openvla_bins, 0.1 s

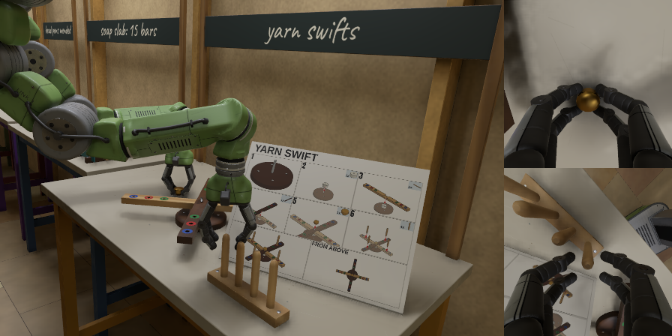R -54 153 825, -6 96 27, -100 -7 0, 37, tips 18 -26 146, 18 27 147, -18 26 147, -18 -26 147. L -251 74 1336, -6 96 28, -100 -6 -1, 18, tips 18 18 147, 18 -16 147, -18 -16 147, -18 15 147. Base. Camera 470, 7 -96 -27

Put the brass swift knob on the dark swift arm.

128 128 128 128 128 128 74 128 128 128 128 128 128 128 128 128 128 128 128 128 128 128 128 128 128 0 128 126 127 128 130 127 128 131 127 128 125 127 128 128 128
